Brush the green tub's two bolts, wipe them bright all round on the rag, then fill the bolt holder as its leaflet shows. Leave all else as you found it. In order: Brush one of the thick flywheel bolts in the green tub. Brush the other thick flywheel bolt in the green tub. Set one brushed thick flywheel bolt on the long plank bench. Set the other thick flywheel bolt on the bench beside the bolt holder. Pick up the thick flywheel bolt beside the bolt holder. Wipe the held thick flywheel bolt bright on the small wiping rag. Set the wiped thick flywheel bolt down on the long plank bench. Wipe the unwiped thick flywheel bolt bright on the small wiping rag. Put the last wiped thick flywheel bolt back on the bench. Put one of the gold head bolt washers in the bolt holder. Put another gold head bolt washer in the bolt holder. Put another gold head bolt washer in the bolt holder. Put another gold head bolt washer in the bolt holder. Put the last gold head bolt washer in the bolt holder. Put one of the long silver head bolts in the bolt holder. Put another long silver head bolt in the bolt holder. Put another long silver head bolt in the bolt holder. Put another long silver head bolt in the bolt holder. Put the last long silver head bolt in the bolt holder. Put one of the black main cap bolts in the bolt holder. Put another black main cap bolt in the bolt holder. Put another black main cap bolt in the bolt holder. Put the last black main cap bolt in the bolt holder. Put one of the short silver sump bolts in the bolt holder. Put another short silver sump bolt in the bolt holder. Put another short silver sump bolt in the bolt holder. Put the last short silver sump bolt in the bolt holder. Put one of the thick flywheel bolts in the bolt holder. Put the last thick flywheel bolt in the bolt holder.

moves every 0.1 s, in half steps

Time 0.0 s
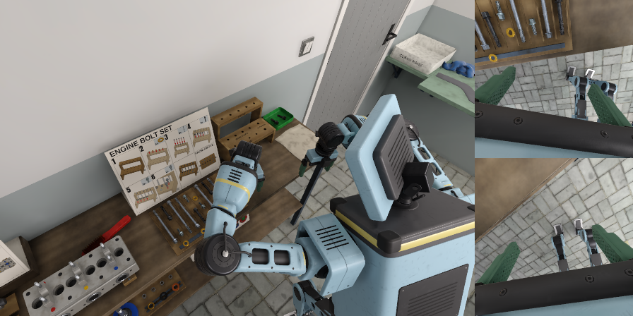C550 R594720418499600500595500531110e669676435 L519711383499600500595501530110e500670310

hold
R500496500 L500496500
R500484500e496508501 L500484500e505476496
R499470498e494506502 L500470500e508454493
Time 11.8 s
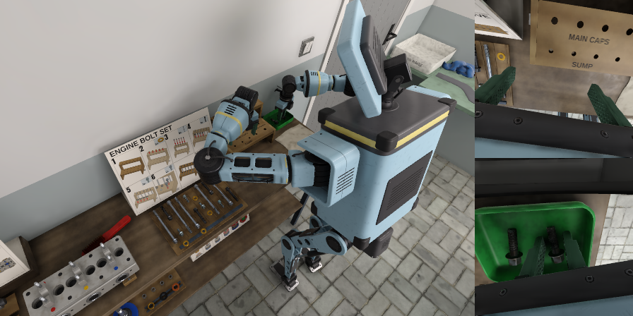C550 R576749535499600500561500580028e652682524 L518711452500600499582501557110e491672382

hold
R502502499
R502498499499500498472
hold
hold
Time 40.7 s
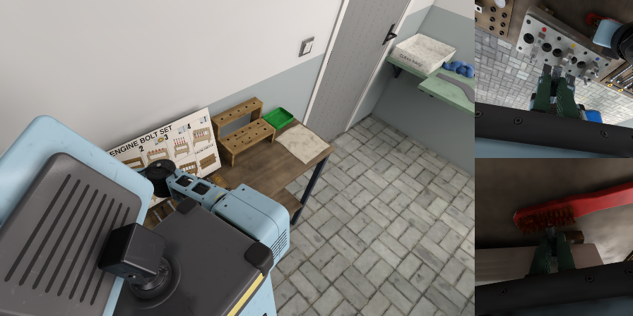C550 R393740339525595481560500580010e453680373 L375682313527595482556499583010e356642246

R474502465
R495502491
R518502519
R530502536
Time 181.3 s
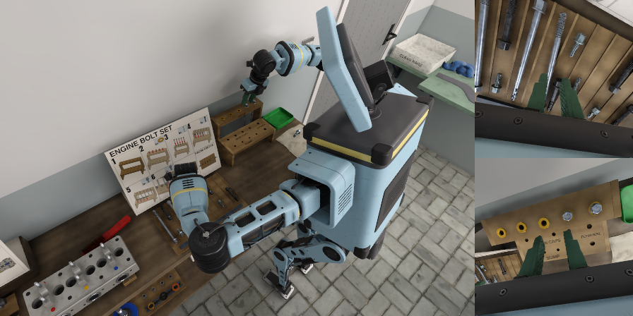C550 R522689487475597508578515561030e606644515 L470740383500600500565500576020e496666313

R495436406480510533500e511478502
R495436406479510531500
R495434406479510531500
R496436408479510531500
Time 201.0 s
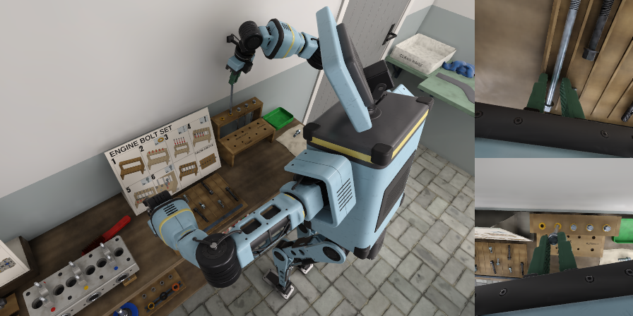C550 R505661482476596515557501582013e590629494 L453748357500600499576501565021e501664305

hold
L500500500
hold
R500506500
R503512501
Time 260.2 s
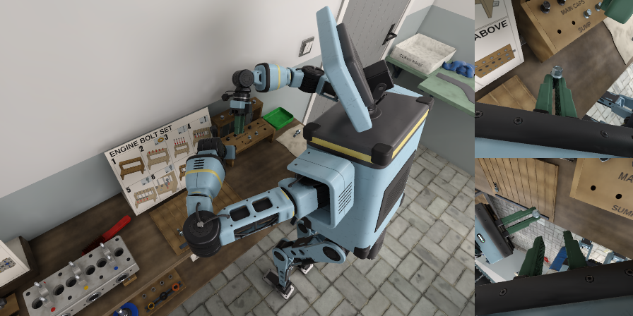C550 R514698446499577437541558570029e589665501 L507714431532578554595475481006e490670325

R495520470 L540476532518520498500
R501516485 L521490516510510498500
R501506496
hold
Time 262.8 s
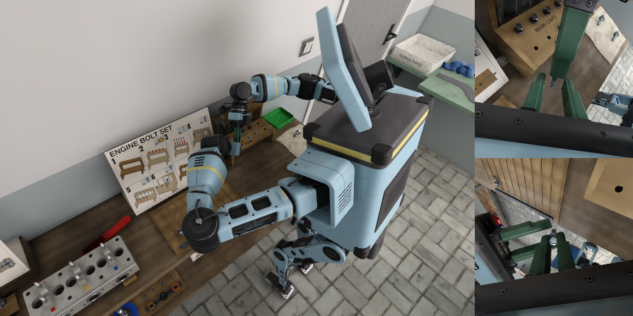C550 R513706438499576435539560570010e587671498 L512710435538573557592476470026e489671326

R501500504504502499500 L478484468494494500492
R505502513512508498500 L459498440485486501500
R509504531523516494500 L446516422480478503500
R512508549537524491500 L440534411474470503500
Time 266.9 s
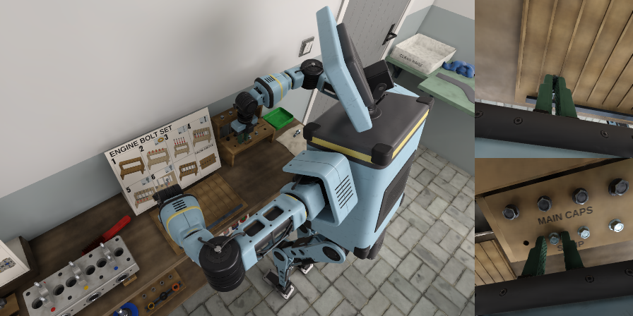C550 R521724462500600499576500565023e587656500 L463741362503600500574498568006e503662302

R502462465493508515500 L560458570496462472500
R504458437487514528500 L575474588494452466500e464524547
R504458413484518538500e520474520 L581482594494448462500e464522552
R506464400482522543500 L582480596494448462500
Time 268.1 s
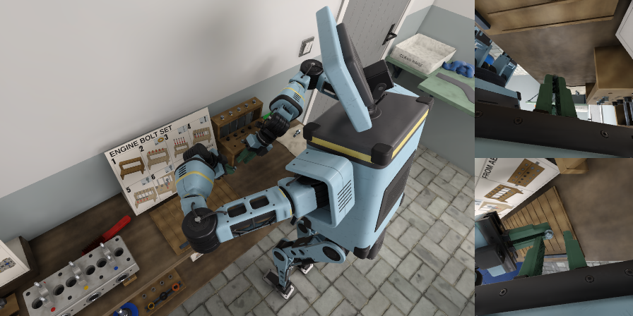C550 R518715424445582483573557537029e587657499 L510726421561573530466491593006e489675329

R500500500 L514496520499488492500
L504500505501496497500
L500500500
hold
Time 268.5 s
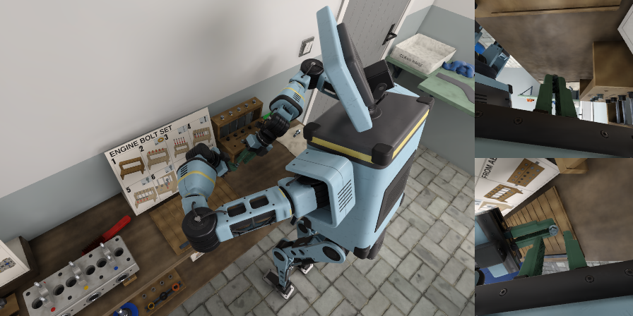C550 R518715424445582483573557537029e587656499 L512726423562571533460492591006e489676329

R500502500
R492510501
R485520499
R484522497
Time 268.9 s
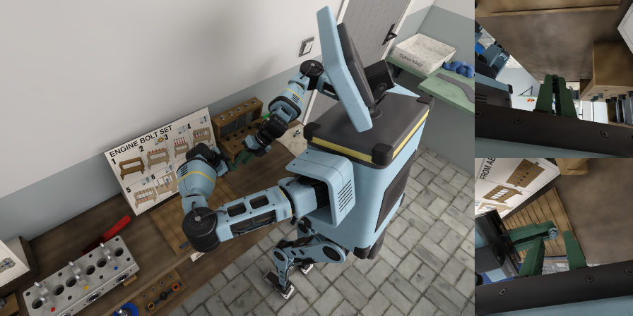C550 R517717424445582483573557537029e586658498 L512725423562571533460492591006e489676329

R488520496
R492512501 L500500500
R498504501
hold
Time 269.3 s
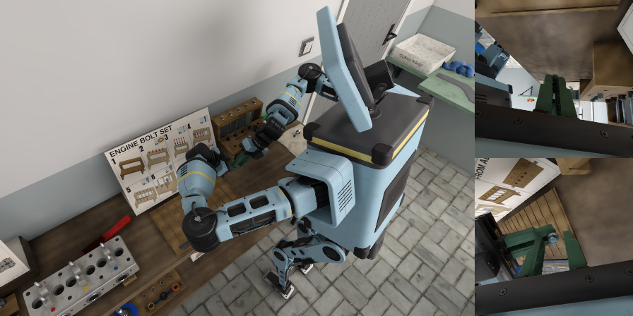C550 R515720423445582483573557537029e585660497 L512725423562571533460492591006e489676329

R500500500500500500470
hold
hold
hold
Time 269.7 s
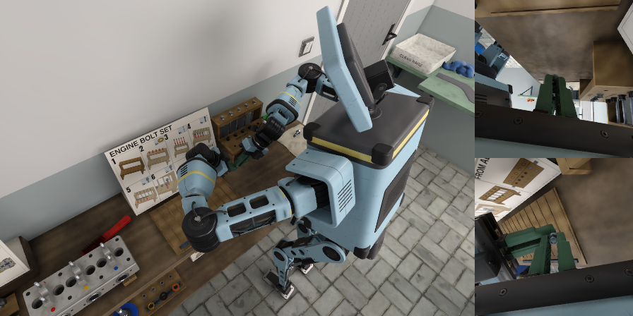C550 R515720423445582483573557537011e585660497 L512726423562571533460492591006e489676329

hold
hold
L500500500500500500520
hold
hold
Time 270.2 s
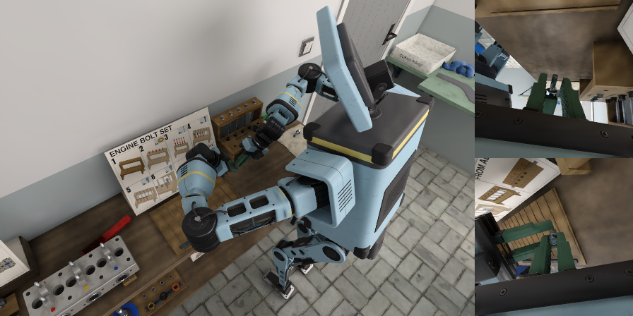C550 R515720423445582483573557537010e585660497 L512726423562571533460492591026e489676329

hold
L495496498
L489488493
R499496504501498497500 L484488485503500503500
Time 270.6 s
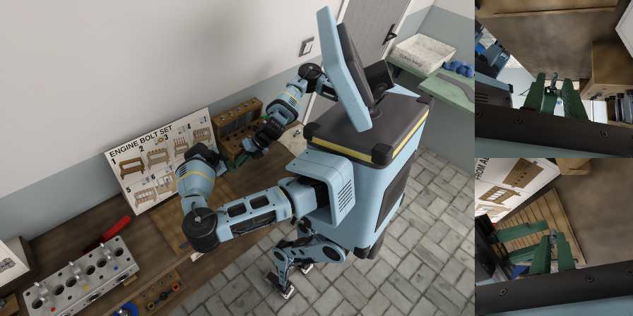C550 R515720423445582483573557537010e585660497 L511724422562571533460492591026e489675329

R499494515503496490500 L481498471507500508500
R495488538508492482500 L486508467508500510500
R493480562515486471500 L495516474507500508500
R492474582518482462500 L501514485
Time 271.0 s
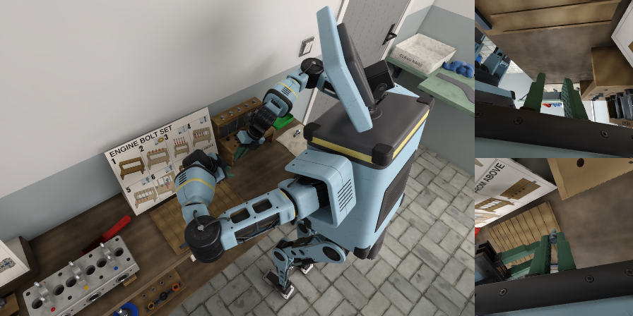C550 R514716434461591487578540547010e586655498 L508726416558573537461484591026e492673322

R491470591518480455500
R492468590520478455500 L500502500
R493468586519480459500 L500502500
R496482565515484467500
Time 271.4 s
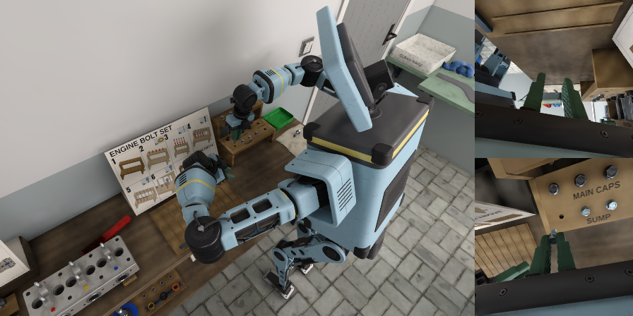C550 R512710453493600496578508562010e584650494 L508727416558573537461484591026e492673321

R499502537510490481500
R499514515505496492500
hold
hold
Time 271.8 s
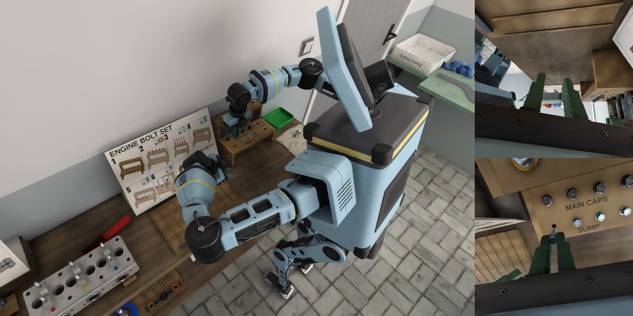C550 R512711456500600499576501565010e582651490 L508727416558573537461484591026e492673321

R500500500
hold
R501506497
R502520495
R504528494500498500500e497508499
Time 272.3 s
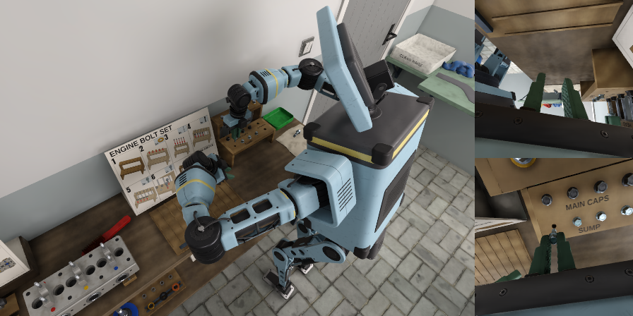C550 R512713456500600499576501565010e581652490 L508726416558573537461484591026e492673321

R502530495
R500526500
R499522503
R497516503
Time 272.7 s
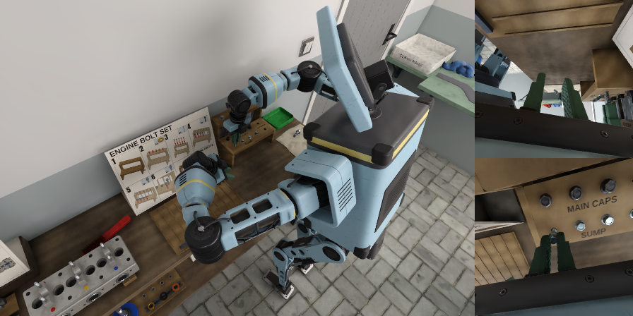C550 R512719455500600499576501565010e581654490 L508727416558573537461484591026e492673321

R498512501
R500508500
hold
hold
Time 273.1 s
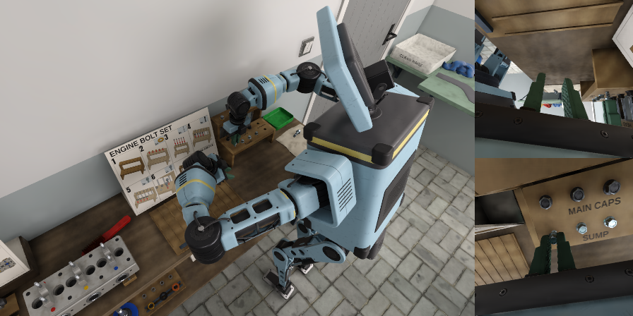C550 R512721455500600499576501565010e581655490 L508727416558573537461484591026e492673321

hold
R500508500
R500518500
R500522500
R500518500
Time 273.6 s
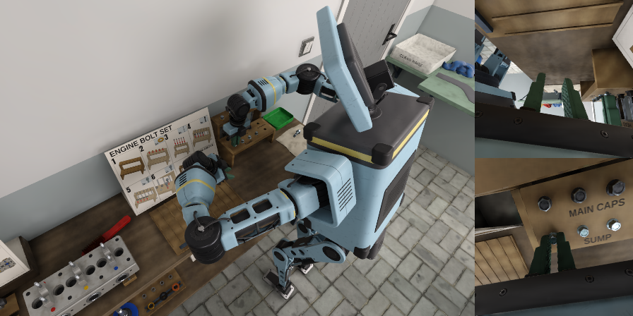C550 R512724455500600499576501565010e581657490 L508727416558573537461484591026e492673321

R500510500
R500504500
hold
hold
R500504500500500500513
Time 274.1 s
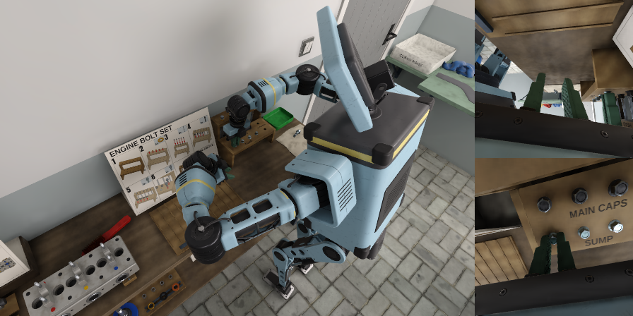C550 R512725455499600499576501565010e581658490 L508727416558573537461484591026e492673321

hold
hold
hold
R502492499
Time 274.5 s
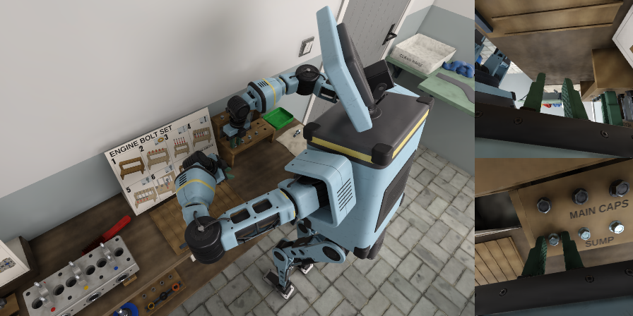C550 R512725455499600499576501565023e581658490 L508727416558573537461484591026e492673321

R503476501499502498500
R521470511491510499510
R553474529478520499500e552486579
R579482548470530500500e584496608
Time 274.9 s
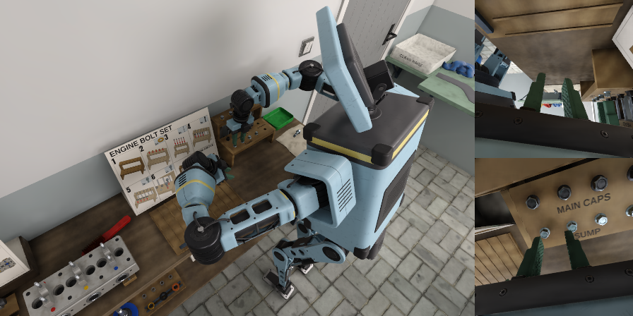C550 R518720458500600492580505559033e586655498 L508727415558573537461484591026e492673321

R593490556464536500500e606512615
R598496553461538499500
R598500553461540497500
R596496554461540497500
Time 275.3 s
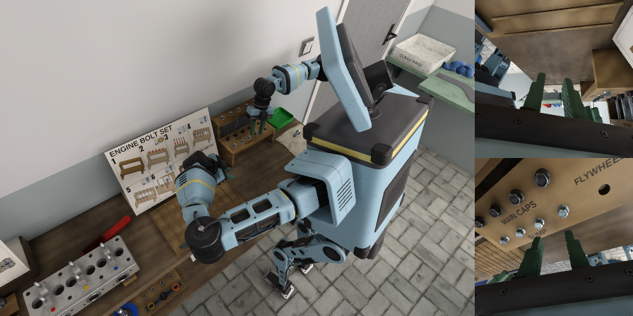C550 R538718470493594466593518531033e612660521 L508727416558573537461484591026e492673321

R596496554461538499500e648532561
R595498557461538499500e651528545
R593496557461538499500e653528527
R593500556461538497500e651528511
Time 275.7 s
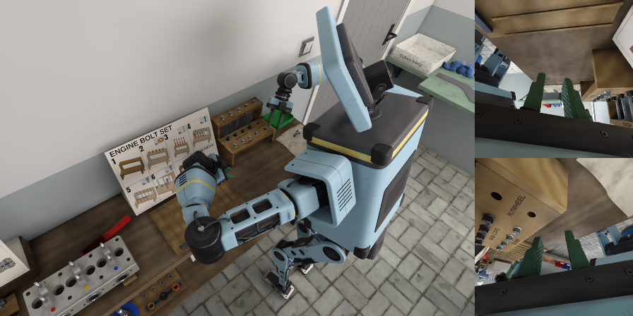C550 R559718483480580444597522496033e645666532 L508727416558573537461484591026e492673321

R591504556461538499500e645522496
R591518556463536499500
R586528556463536499500
R579544554466534500500
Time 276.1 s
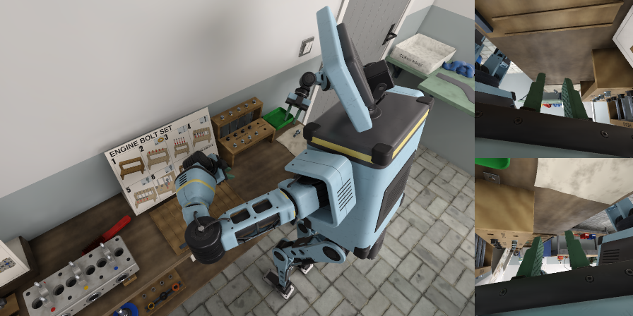C550 R579721495462563432592516464033e675671528 L508727416558573537461484591026e492673321

R577558553468532501500
R571564549472528500500
R563568545474526499500
R551558535478522499500
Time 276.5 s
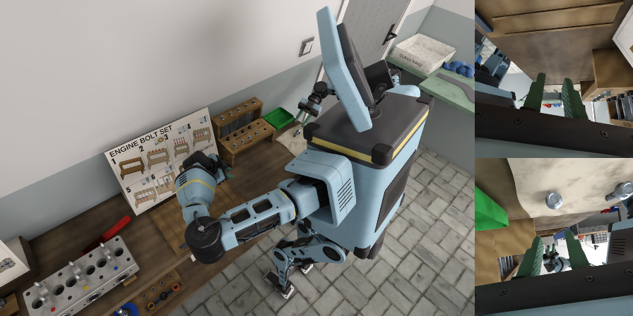C550 R594734506447547430581505442033e689674523 L508726416558573537461484591026e492673321

R534540524485514499500
R518522515493508498500
hold
R502502499500500500500
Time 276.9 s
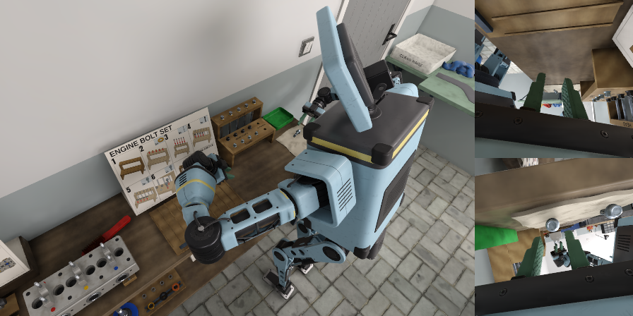C550 R599740510441542431576500435033e691676521 L508726416558573537461484591026e492673321

hold
hold
R496508495
R490516491
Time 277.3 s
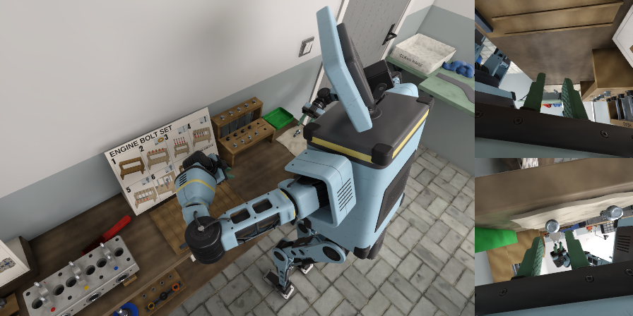C550 R599741509442542431577500436033e691676521 L508726416558573537461484591026e492673321

R489520487
R488520485
R489518487
R492514490
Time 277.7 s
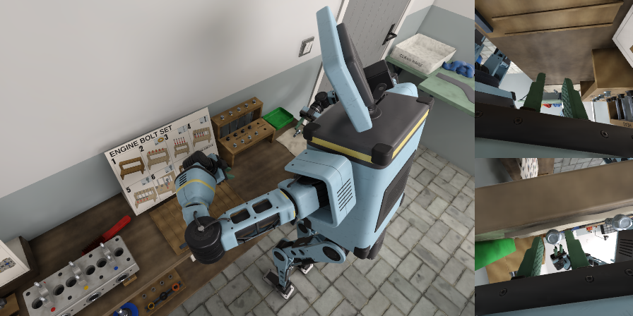C550 R596745506442542430577500436033e689679522 L508727416558573537461484591026e492673321

R496506495e491498505
hold
hold
hold
R500500500500500500466
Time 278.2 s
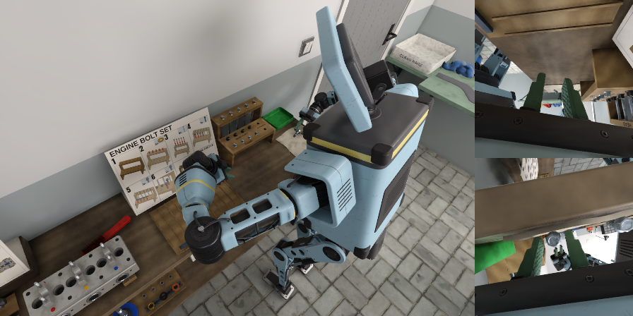C550 R596746506442542431577500436033e688679522 L508726416558573537461484591026e492673321

hold
hold
hold
hold
hold
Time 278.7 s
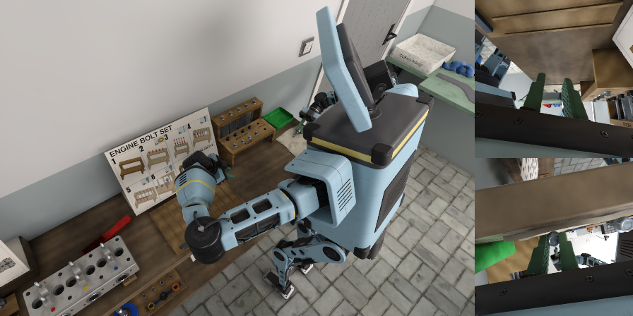C550 R596746506442542431577500436016e688679522 L508727416558573537461484591026e492673321

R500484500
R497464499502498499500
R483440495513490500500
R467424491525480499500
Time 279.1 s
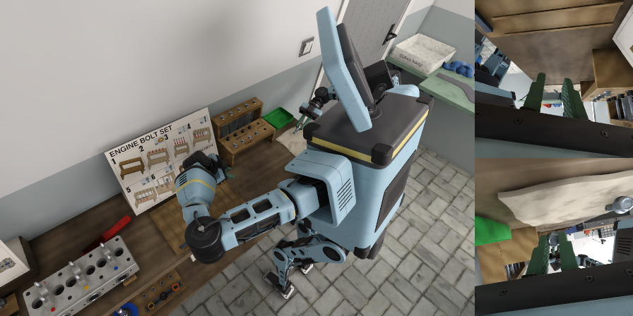C550 R593736505445547431580504440016e689675522 L508726416558573537461484591026e492673321

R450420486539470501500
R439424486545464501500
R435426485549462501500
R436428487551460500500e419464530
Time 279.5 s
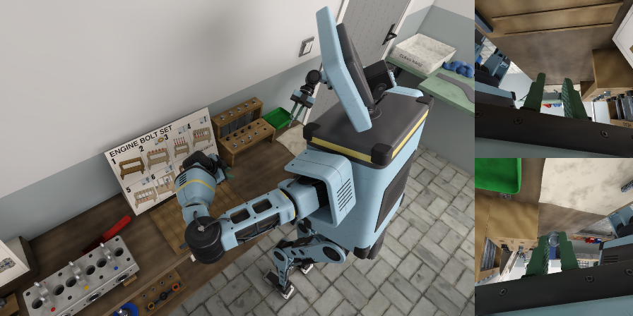C550 R580719502463570439592521468017e679670527 L508727416558573537461484591026e492673321

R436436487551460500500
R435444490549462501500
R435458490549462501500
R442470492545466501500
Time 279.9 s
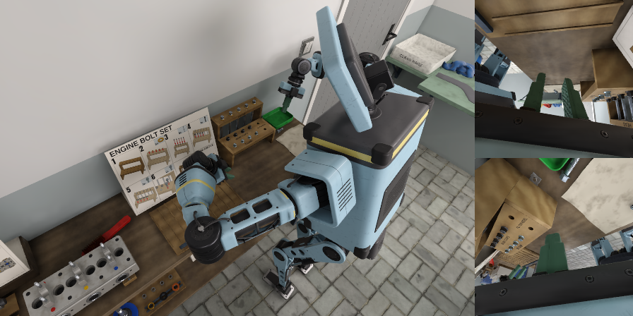C550 R566708500478590462596527506000e658661532 L508727416558573537461484591026e492673321

R468486495525482499500
hold
hold
R503504501503490501528
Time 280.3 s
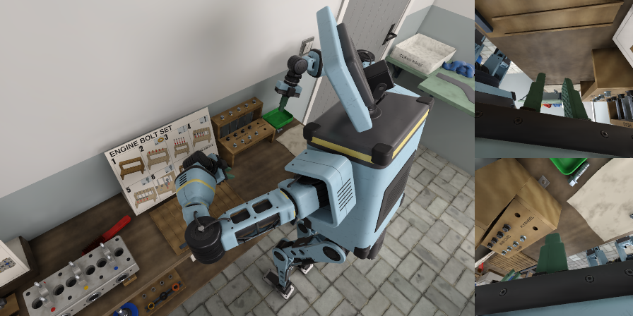C550 R564707499480592467596526513000e651659532 L508726416558573537461484591026e492673321

R500512500505478502500
R503522501506460504500
R505528502509444507500
R508532504512436509500
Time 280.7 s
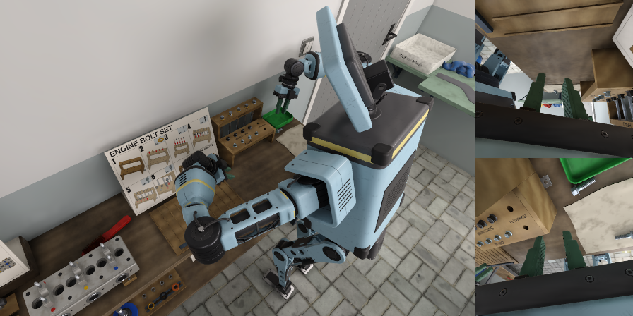C550 R565712500487594467584528546028e649661532 L508727416558573537461484591026e492673321

R508534504514434508500
R506534504514434508500e478506497
R506534504512434509500e478504497
R507532506512434509500
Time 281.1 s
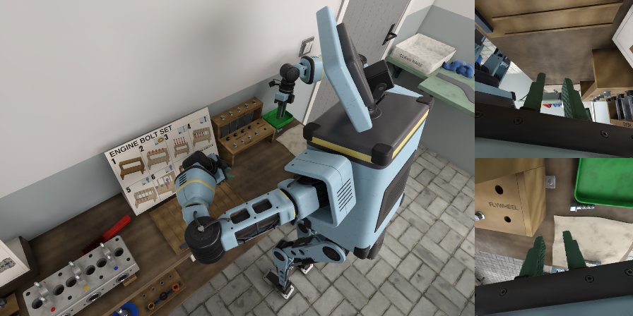C550 R566720501497596472549526583028e644663532 L508727416558573537461484591026e492673321

R507534506513434506500
R505532507514434508500
R504534505514432508500
R504534505512432509500e489506498
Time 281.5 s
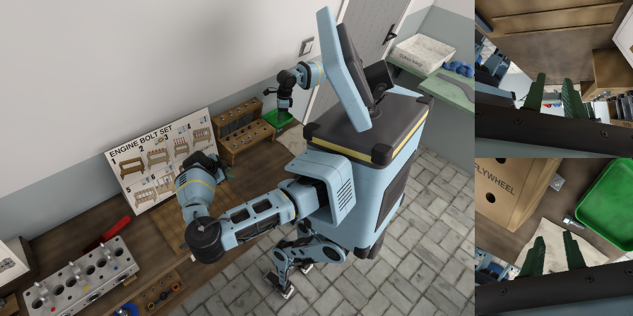C550 R567727502503598482499518598028e641666531 L508727416558573537461484591026e492673321

R503534508512434509500e491504499
R503532508514434508500e493506498
R504534505514434508500e495508498
R502530506512436509500e499506498
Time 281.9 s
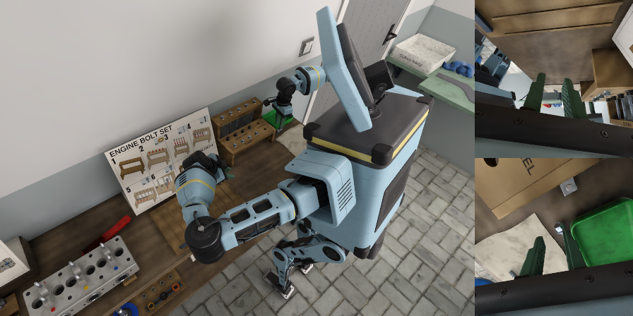C550 R568735503503600494451507587028e639667531 L508726416558573537461484591026e492673321

R502532506511440507500e500508500
R499522504508454505500
R501514502506470504500
R501506502503486503500
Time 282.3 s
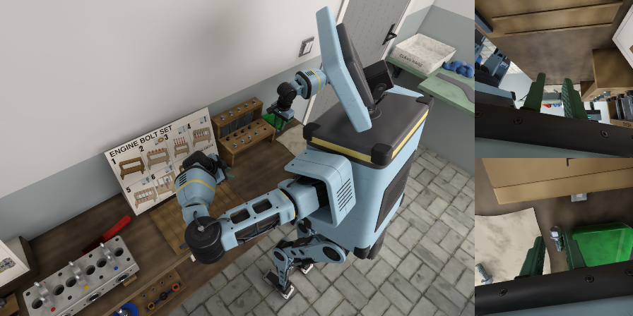C550 R568739504500600500427500568028e639669530 L508726416558573537461484591026e492673321

hold
hold
hold
R495510498500494500500
R489522493500490500500
